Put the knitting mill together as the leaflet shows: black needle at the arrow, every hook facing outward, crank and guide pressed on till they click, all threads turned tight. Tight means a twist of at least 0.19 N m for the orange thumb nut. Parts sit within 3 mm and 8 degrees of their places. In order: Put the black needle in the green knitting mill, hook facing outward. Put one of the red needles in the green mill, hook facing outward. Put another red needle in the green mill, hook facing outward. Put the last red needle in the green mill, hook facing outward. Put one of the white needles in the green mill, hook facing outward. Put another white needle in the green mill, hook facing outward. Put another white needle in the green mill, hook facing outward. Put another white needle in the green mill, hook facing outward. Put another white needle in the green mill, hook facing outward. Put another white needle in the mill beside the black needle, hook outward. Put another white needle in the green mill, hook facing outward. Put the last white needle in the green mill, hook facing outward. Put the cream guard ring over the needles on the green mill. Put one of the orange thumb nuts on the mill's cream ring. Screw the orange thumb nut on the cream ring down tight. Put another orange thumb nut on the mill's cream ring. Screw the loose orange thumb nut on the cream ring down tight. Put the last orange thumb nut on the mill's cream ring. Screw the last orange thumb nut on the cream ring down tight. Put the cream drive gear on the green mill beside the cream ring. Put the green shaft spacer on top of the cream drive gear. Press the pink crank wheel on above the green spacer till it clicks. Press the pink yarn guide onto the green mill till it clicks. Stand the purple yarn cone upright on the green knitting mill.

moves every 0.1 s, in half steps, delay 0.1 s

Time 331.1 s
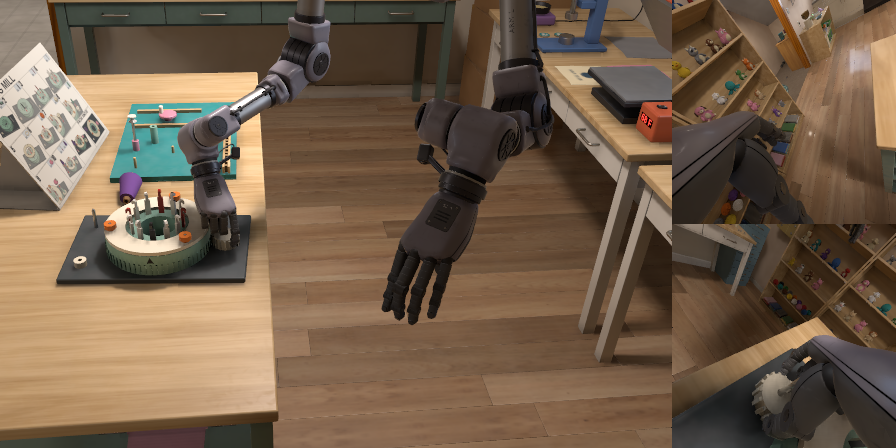C533 R446727583499600499544499410035t515511625i523576625m505544563r488543556l472540551e488651655 L533656449500600500563500578096t515512623i526395624m505394625r484394622l460398603e584633536

Rt500499500i500501500
hold
Rt500499500
Rt500499500i500501500
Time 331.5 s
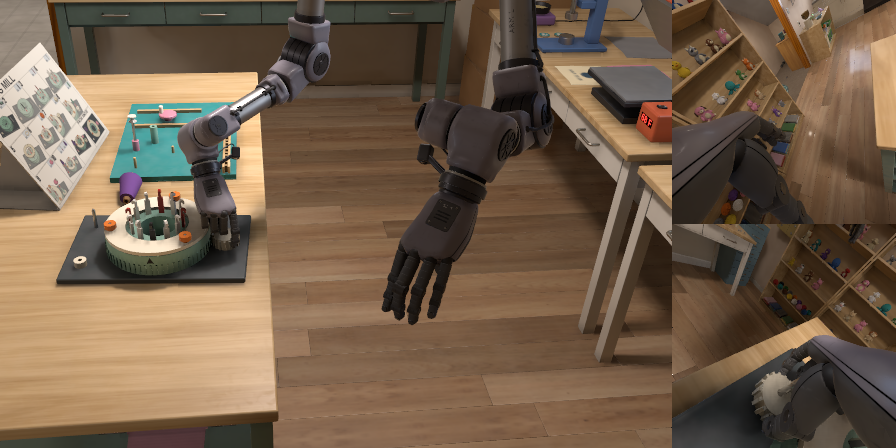C533 R446727583499600499544499410037t515509625i523578626m505545563r488543556l472540551e488651655 L533656449500600500563500578096t515512623i526395624m505394625r484394622l460398603e584633536

Rt500497500i500503500
Rt500496500i500504500
Rt500497500i500504500m500499502r500499502l500499502
Rt500501500i500504500m500499506r500498505l500499504
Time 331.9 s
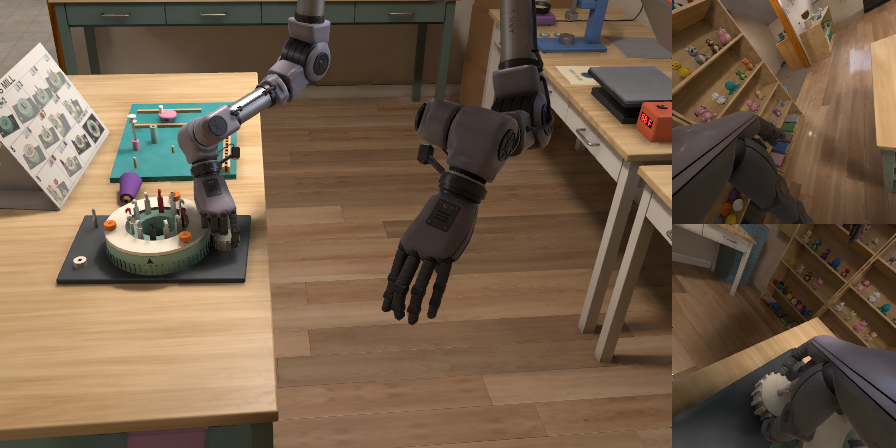C533 R446727583499600499544499410042t515506625i524581626m505544563r488543556l472540551e488651655 L533655449500600500563500578096t515512623i526395624m505394625r484394622l460398603e584633536

R500496500r500497507l500499504
R500480500t500503500m500500506r500498507l500499505
R500456500m500500506l500499504
R500426500l500499504
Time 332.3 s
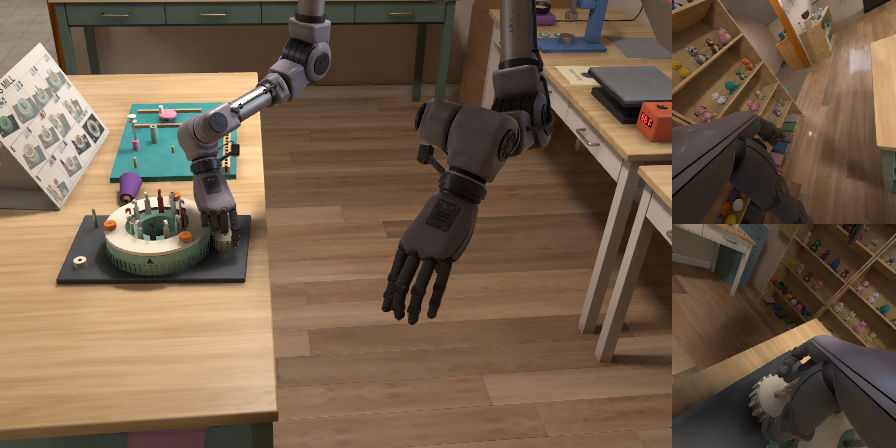C533 R446724583499600499544499410041t515508625i524584626m505543570r489540564l473539557e488651656 L533655449500600500563500578096t515512623i526395624m505394625r484394622l460398603e584633536

R498404504500502500500r500500501l500499502
R488406524500518500500r500500501
R475426551502536499500t500499500i500498500
R461460578500556497500t500503500i500495500
